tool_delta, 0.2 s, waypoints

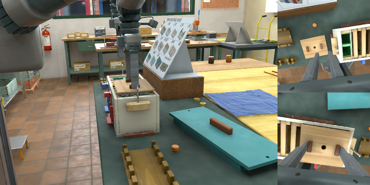R -30 227 894, 0 100 0, 19 0 -98, 99. L -89 178 1204, -1 100 0, 18 0 -98, 27. Base. Camera 393, -1 29 96, 100 3 0

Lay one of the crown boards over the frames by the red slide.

R501500506500500500494 L500500500500500500500 B500500500
